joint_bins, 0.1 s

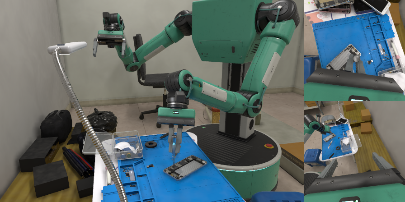R joints 34 47 -11 118 -108 83 -11, 593 -278 329, 54 50 -68, 73 -68 8, 110. L joints 30 -5 -12 85 -16 -94 41, 707 177 74, 41 23 -88, 52 -86 1, 9. Torso joints 387. Camera 1198 578 410, -68 -68 -28, -70 71 -3

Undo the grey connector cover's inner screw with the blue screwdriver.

128 128 128 128 128 128 128 255 133 122 132 117 113 122 154 1 128
